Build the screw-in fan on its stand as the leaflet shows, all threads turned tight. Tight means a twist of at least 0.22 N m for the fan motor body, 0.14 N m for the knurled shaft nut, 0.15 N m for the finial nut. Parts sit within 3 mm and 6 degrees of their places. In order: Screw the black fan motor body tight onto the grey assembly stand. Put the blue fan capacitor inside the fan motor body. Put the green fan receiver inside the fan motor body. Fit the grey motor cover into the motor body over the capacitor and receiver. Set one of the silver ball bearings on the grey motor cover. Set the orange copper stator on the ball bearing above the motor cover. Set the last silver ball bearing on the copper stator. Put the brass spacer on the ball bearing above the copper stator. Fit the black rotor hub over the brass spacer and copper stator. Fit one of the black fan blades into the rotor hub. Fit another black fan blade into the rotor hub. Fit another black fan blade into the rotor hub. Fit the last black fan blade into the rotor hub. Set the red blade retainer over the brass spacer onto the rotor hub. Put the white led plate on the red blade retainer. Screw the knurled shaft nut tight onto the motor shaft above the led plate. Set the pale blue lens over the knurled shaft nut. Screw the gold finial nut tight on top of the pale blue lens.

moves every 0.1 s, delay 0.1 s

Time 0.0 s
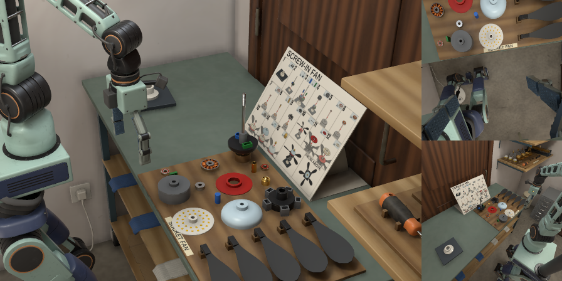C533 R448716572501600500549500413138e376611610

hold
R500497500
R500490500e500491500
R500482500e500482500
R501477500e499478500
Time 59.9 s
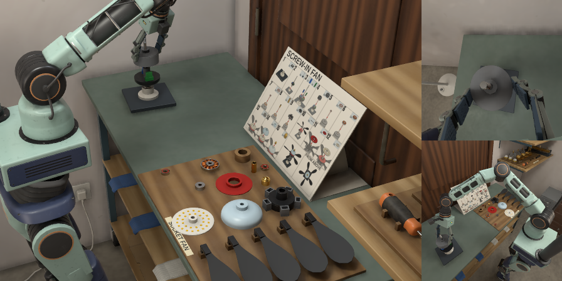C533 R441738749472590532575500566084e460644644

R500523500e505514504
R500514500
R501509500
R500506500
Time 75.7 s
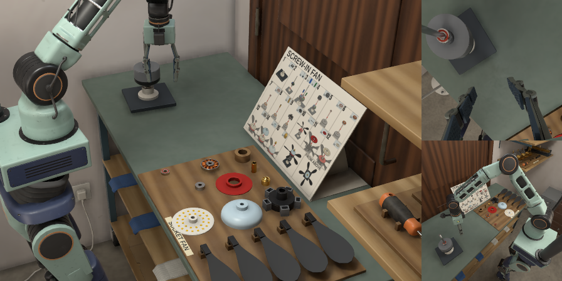C533 R457744717500600502600500499072e446626643

R529511443499510500500e506489468
R529512442499510500500
R528511444500509500500
R528511445500509500500
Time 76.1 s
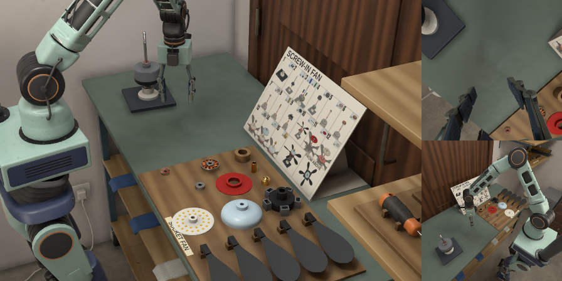C533 R470749692500600501599500484072e449621628

R529511444499509500500
R528511444499509500500
R528512443499509500500
R528512445500509500500e509505470
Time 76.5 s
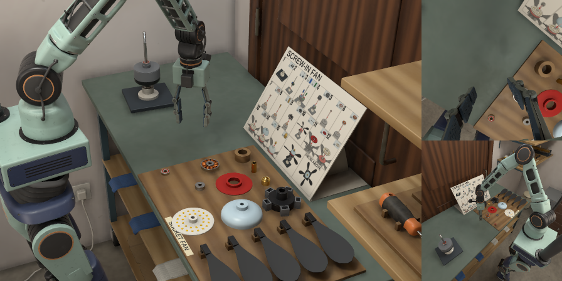C533 R482754667500600501596500471072e451619616

R525516452500508500500e511509474
R520520461499507500500e512512483
R511521479
R503518494
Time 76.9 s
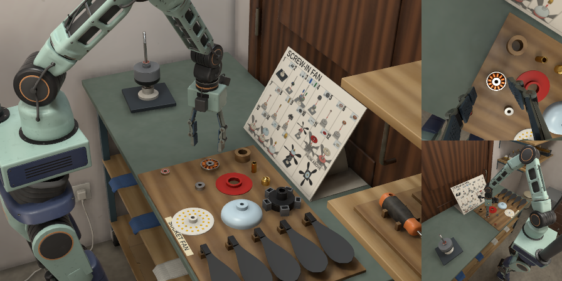C533 R493761645500600501591501459072e455623604

R500510500
hold
R500500500
hold
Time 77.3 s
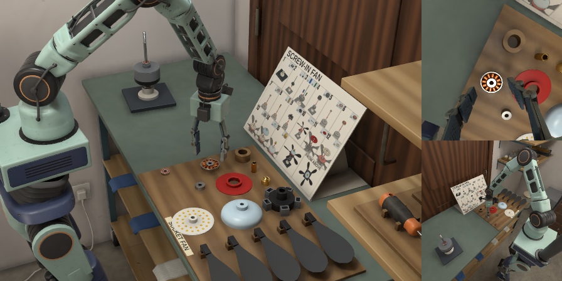C533 R494766644500600501591500459072e458625605

R500501500
R500505500
R500510500
R500515501
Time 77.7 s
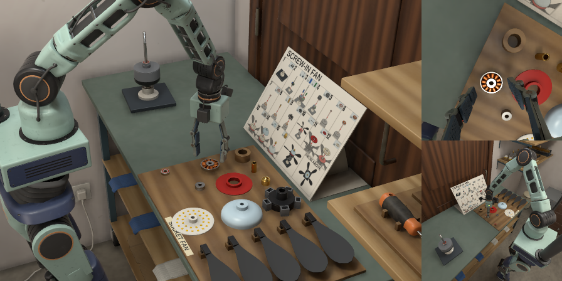C533 R494768644500600501591500459072e458626606

R500517501
R500515500
R500511500
R500505500
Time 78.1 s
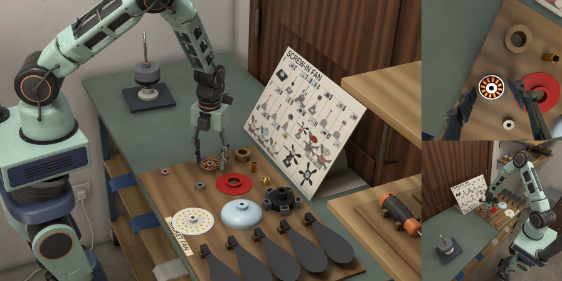C533 R494775644500600501591500459072e462630608

hold
hold
R500500500500500500460
R500500500500500500460
R500500500500500500460
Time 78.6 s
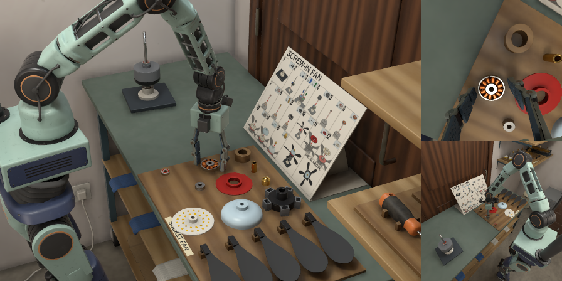C533 R494775644500600501591500459071e462631608

R500500500500500500460
R500500500500500500460
R500500500500500500490
R500500500500500500490
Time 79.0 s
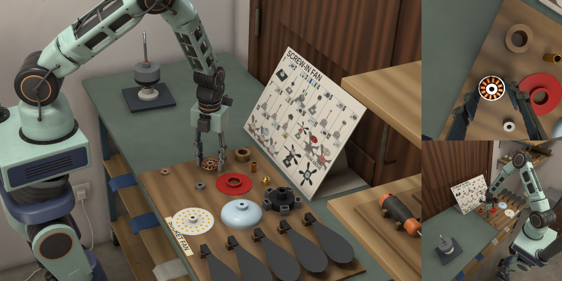C533 R494775644500600501591500459055e462631608

R500500500500500500490
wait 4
R500492500
R499483501
R496471507500499500500
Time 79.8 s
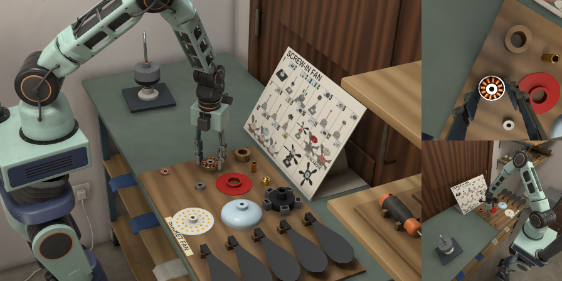C533 R494773644500600501591500459054e461630608

R492461516500497500500
R485462529500493500500
R479468542500490501500
R475472548500489501500
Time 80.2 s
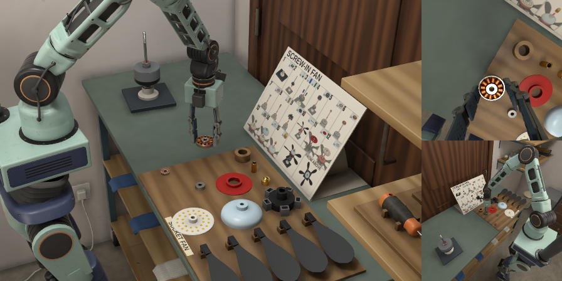C533 R489758653501600501594500466054e453621608

R475472550500488500500e488491517
R475472550500488500500e490494517
R475473549500488500500e491496518
R475473550500488501500
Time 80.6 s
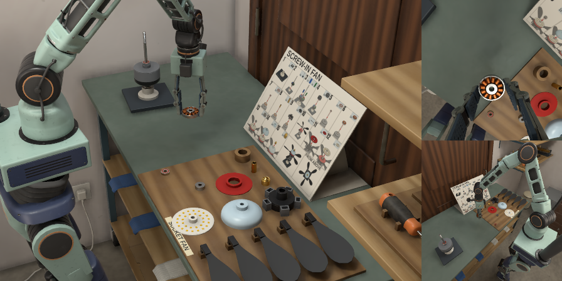C533 R478745676500600500599500483054e448617616

R475472551500488500500
R475474550501489500500
R475473550501489500500
R475472550500488501500
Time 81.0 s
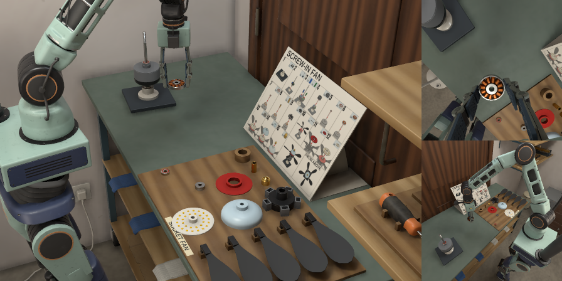C533 R467733698500600501600500501054e444616625

R475473549500488500500
R475473550501488500500
R475473550501488500500e497512529
R474472551500488500500e496515532
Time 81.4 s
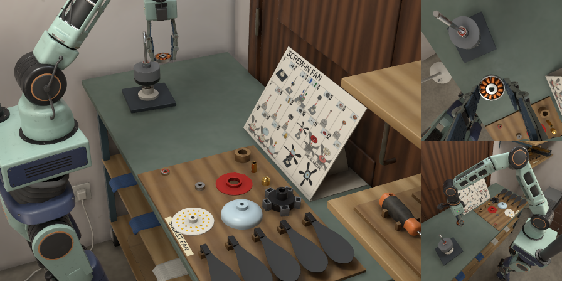C533 R456721720500600500598500519054e442619637

R475474549500489500500e492516534
R475473549501489500500e488518536
R476475547501489500500e486520537
R481487537501491500500
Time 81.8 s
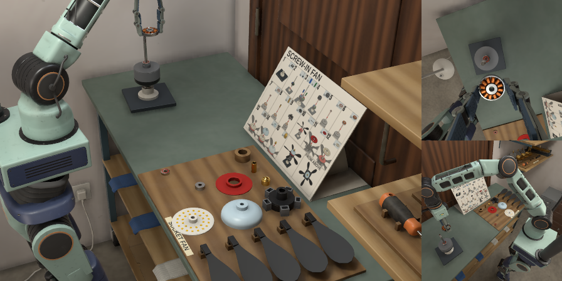C533 R444709742499600500593501536054e438626653

R488501525501494499500
R496511511
R499514503
R501509500
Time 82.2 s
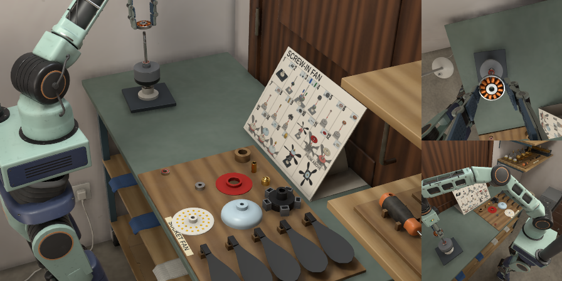C533 R440710751500600500590500543054e434633663

hold
hold
hold
R500501499
R500502499
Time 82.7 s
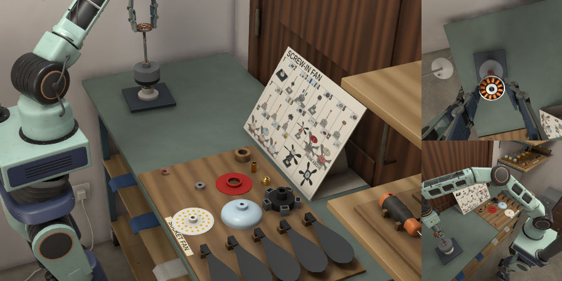C533 R440712751500600501590500543054e435633663

R500504500
R500505500
R500505500
R500504500
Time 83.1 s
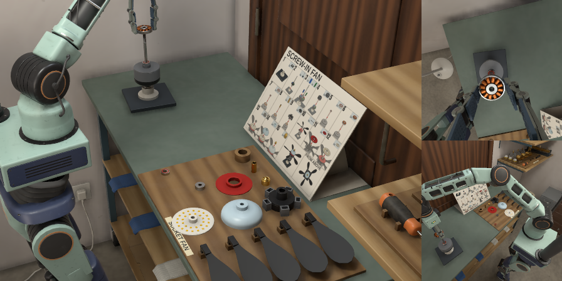C533 R440713751500600501590500543054e435633663

R500504500
hold
R500501500
hold
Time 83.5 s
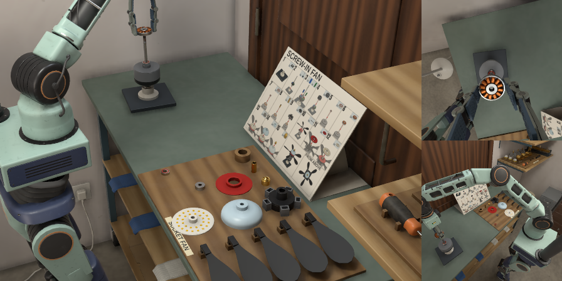C533 R440715751500600501590500543054e435634663

hold
R500507500
R501517500
R501529500
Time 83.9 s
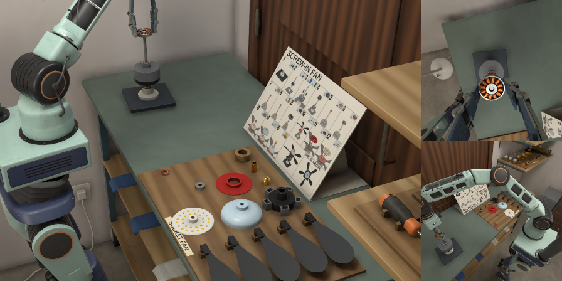C533 R440717751500600501590500543054e436634663

R500537500
R500540500
R500538500
R501528500e507513504
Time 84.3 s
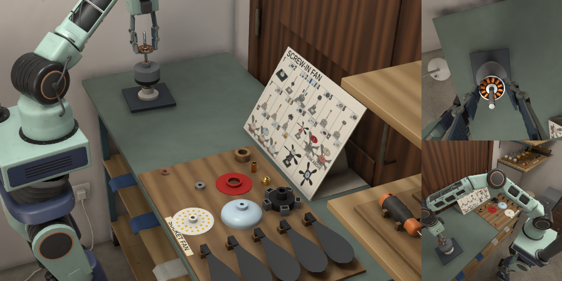C533 R440733751500600500590500543054e438639665

R501517500
R501510500
R500508500
hold
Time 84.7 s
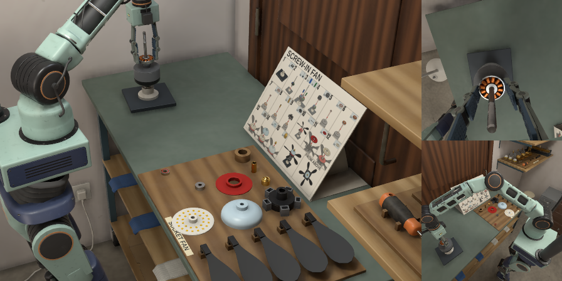C533 R440741751500600501590500543054e440643667

hold
R500500500
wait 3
R500500500500500500515
hold
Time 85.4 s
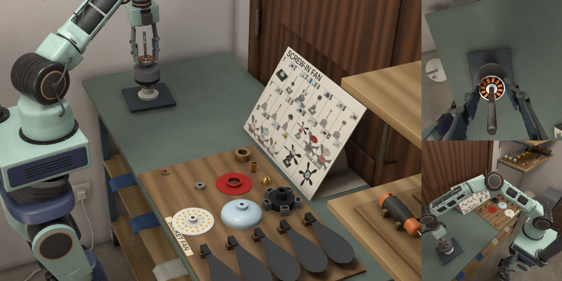C533 R440741751500600501590500543054e440643667

hold
hold
R500497500
R500491500
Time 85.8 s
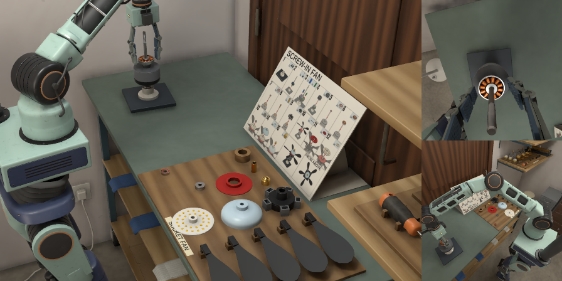C533 R440741751500600501590500543070e440643667

R501484495500501500500
R504480481500506500500
R507485465500511500500
R510500450500515501500
